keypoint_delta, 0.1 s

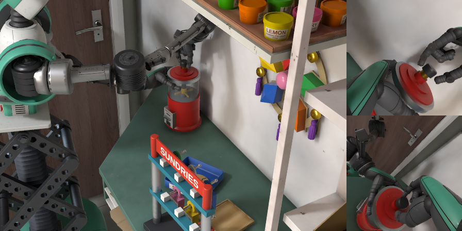R 38 878 1604, 1 100 1, -56 0 83, 23, tips 15 21 124, 16 73 125, 6 44 74, -10 40 66, -21 39 60. L 31 956 1607, 96 16 -25, -25 0 -97, 96, tips 15 14 122, 20 -111 120, 3 -110 124, -13 -109 120, -29 -104 103. Base. Camera 1147, 0 57 82, 100 0 0

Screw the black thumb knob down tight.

R500499500495501507506501493t500505500i500493500m499500500r500500500l500500499 L500499500500500504498500496t500475504i500506502m502516502r501509503l500502501 B500500500
